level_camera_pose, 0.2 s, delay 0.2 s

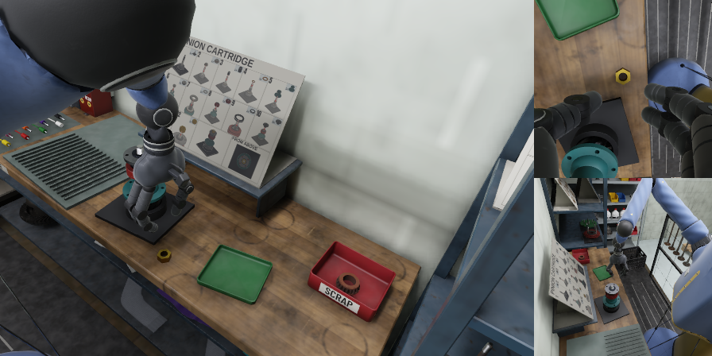R -175 599 646, -2 100 -1, -70 -2 -71, 48, tips 0 -37 177, 15 34 178, -15 34 178. Base. Camera 744, 6 59 81, 99 -11 0
R456650412498600499430498429048t500500500i500500500m500500500 B500500500

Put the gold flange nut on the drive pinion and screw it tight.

R456669411500600500444500417046t500502499
